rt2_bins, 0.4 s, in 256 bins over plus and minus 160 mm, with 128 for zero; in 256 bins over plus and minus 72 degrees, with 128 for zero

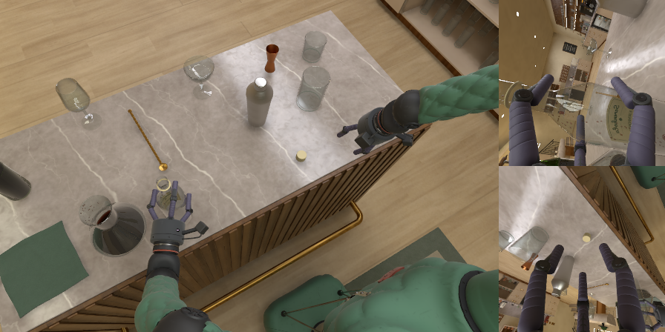R 521 -164 227, 30 4 -95, -93 21 -29, 63. L 639 333 175, 87 -50 0, -35 -61 -71, 93. Camera 264 341 1047, 35 -23 -91, -48 -87 4

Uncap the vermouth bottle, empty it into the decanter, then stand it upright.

0 128 128 128 128 128 128 97 128 128 128 128 128 128 46
